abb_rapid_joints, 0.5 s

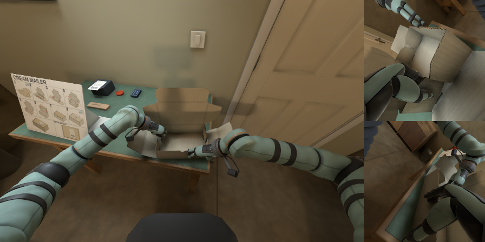R joints 49 57 -57 129 75 -66 20, 375 -81 59, 10 -2 -99, 26 96 1, 81, tips 13 -11 103, 18 88 105, 4 88 106. L joints 45 41 -36 96 96 -78 -33, 509 107 39, 26 -1 -96, 5 100 0, 0, tips 13 -35 105, 18 -47 105, 4 -44 105. Torso joints 231. Base. Head 0 40. Camera 149 -1 554, 67 0 -74, 0 -100 0
T_ROB_R: MoveAbsJ [49.4,56.5,-56.6,129.4,75.0,-65.8,20.2], vmax, fine, tool0;
T_ROB_R: g_MoveTo 80.6;
T_ROB_R: Set_thumb [12.8,-10.6,103.2];
T_ROB_R: Set_index [17.7,87.7,104.7];
T_ROB_R: Set_middle [4.2,87.9,105.5];
T_ROB_L: MoveAbsJ [45.3,40.5,-36.2,96.4,96.0,-78.0,-32.9], vmax, fine, tool0;
T_ROB_L: g_MoveTo 0.0;
T_ROB_L: Set_thumb [13.1,-35.0,104.7];
T_ROB_L: Set_index [18.5,-46.7,105.3];
T_ROB_L: Set_middle [3.5,-44.2,105.3];
Set_torso [231.1];
Set_base [0.0,0.0,0.0];
Set_head [-0.1,40.1];

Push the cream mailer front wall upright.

T_ROB_R: MoveAbsJ [49.5,56.4,-56.6,129.3,75.0,-65.9,20.3], vmax, fine, tool0;
T_ROB_R: g_MoveTo 80.5;
T_ROB_R: Set_thumb [13.4,-10.5,103.6];
T_ROB_R: Set_index [17.7,88.6,104.6];
T_ROB_R: Set_middle [2.2,90.8,105.6];
T_ROB_L: MoveAbsJ [36.7,40.3,-33.6,104.9,80.0,-67.9,-39.0], vmax, fine, tool0;
T_ROB_L: Set_thumb [15.2,-48.5,99.7];
T_ROB_L: Set_index [16.7,-37.8,102.3];
T_ROB_L: Set_middle [3.5,-40.6,103.8];
Set_base [0.1,0.1,0.0];
